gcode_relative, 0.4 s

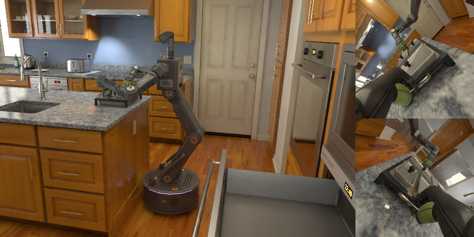R 468 -231 991, 17 19 -97, -2 98 19, 0, tips 16 45 123, 22 54 125, 5 56 124, -12 60 121, -28 53 109. L 469 228 991, 17 -21 -96, 4 98 -21, 0, tips 16 -44 123, 21 -53 125, 5 -54 124, -12 -59 121, -28 -51 109. Base. Camera -519 2397 1487, 19 -95 -27, -98 -20 2

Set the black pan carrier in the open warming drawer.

T1 G91 G1 X-0.4 Y0.2 Z4.7 A0.0 B0.0 C0.0 S0.3
T1 M100 (thumb) 0.3 -1.0 1.5
T1 M100 (ring) 0.4 -1.4 -0.2
T1 M100 (little) 0.8 -0.9 0.0
T2 G91 G1 X0.2 Y0.2 Z5.1 A0.1 B0.0 C0.3 S0.3
T2 M100 (little) 0.8 0.9 -0.4
